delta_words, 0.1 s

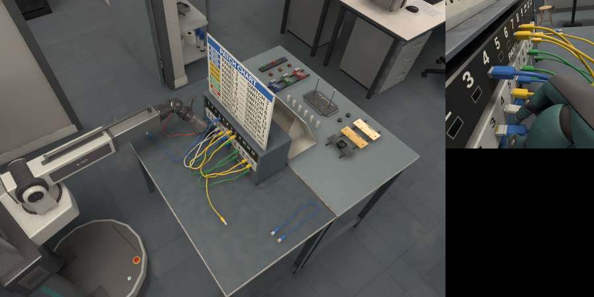R -56 1263 1080, 54 71 45, 51 14 -85, 0, tips 12 37 122, 21 59 122, 7 33 70, -8 29 64, -17 31 56. Base. Camera 1400, 0 80 59, 100 0 0

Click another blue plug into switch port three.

R right 2 away 3 tipaway 0t505521490i498479492m500500499r499500499l501500501 B500500500
